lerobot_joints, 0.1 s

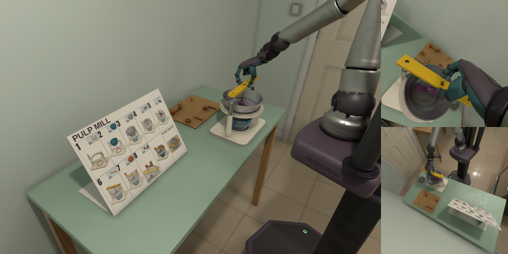R joints 51 18 45 118 13 14 -37, 507 -18 242, 1 2 -100, 97 26 2, 27, tips 15 25 124, 24 67 125, 6 67 125, -11 43 56, -22 42 51. Torso joints 725. Base. Camera -158 860 719, 64 -53 -56, -64 -77 1
{"j1.pos": 50.7, "j2.pos": 18.4, "j3.pos": 45.2, "j4.pos": 118.1, "j5.pos": 13.0, "j6.pos": 14.5, "j7.pos": -37.2, "grip.pos": 28, "thumb_x.pos": 15.0, "thumb_y.pos": 25.4, "thumb_z.pos": 124.2, "index_x.pos": 23.9, "index_y.pos": 66.9, "index_z.pos": 125.2, "middle_x.pos": 6.0, "middle_y.pos": 67.0, "middle_z.pos": 124.9, "ring_x.pos": -10.6, "ring_y.pos": 42.5, "ring_z.pos": 55.8, "little_x.pos": -22.1, "little_y.pos": 41.7, "little_z.pos": 50.9, "t1.pos": 724.9, "forward.pos": 0.0, "left.pos": 0.0, "turn_left.pos": 0.0}

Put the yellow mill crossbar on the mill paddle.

{"j1.pos": 49.1, "j2.pos": 20.1, "j3.pos": 43.9, "j4.pos": 118.3, "j5.pos": 12.1, "j6.pos": 12.6, "j7.pos": -36.9, "grip.pos": 12, "thumb_x.pos": 17.0, "thumb_y.pos": 47.5, "thumb_z.pos": 117.3, "index_x.pos": 22.6, "index_y.pos": 55.8, "index_z.pos": 122.1, "middle_x.pos": 5.5, "middle_y.pos": 56.9, "middle_z.pos": 121.1, "ring_x.pos": -10.8, "ring_y.pos": 42.8, "ring_z.pos": 55.4, "little_x.pos": -21.7, "little_y.pos": 41.7, "little_z.pos": 50.9, "t1.pos": 724.9, "forward.pos": 0.0, "left.pos": 0.0, "turn_left.pos": 0.0}
